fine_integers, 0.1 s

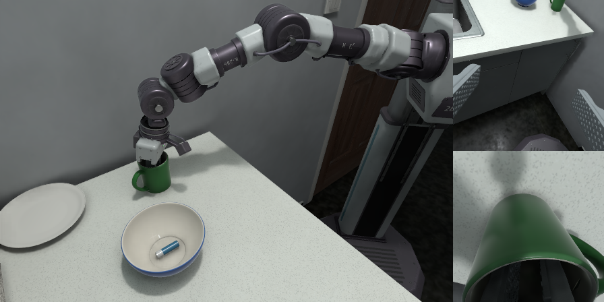R 345 -817 25, 7 -16 -98, 100 1 7, 19. L 357 24 286, 13 -86 -49, -99 -16 1, 104. Camera 854 -561 536, -78 -10 -62, -13 99 1
34498,-81749,2479,21045,21037,-907,1920,35722,2360,28613,17202,-14651,9967,10400

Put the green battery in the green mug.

34515,-81766,3101,21046,21036,-903,1920,35723,2369,28611,17195,-14651,9984,10400
